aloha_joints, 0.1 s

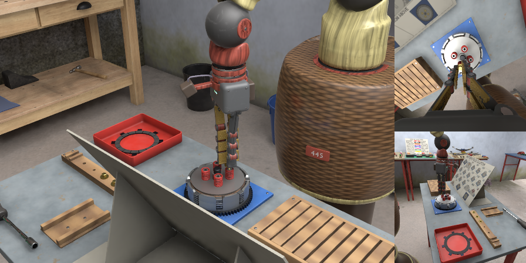R joints 13 5 40 107 0 28 -154, 458 -94 104, -1 0 -100, -63 -78 0, 8. Torso joints 271. Camera 1154 331 620, -71 -51 -49, -57 82 -3
[0.220, 0.094, 0.705, 1.865, 0.008, 0.484, -2.687, 0.06, 0.271]

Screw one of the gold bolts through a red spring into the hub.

[0.215, 0.097, 0.704, 1.861, 0.004, 0.483, -2.677, 0.00, 0.271]
